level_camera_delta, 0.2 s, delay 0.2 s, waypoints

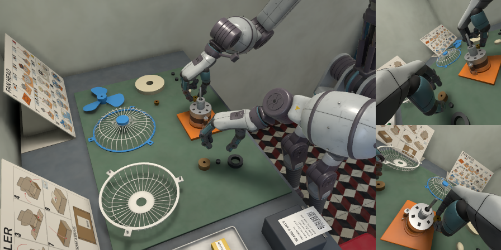R 13 735 955, 1 100 -2, -97 0 -25, 4, tips 19 40 153, 24 76 154, 9 53 89. L 87 741 710, -21 98 4, 96 21 -17, 44, tips 21 -26 153, 34 -90 154, 9 -90 154. Base. Camera 844, -1 68 73, 100 2 0

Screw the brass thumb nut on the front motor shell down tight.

R500500500501521501503t502499500i499502500m500501501 L499501499500500499499t500500500m500500500 B500500500
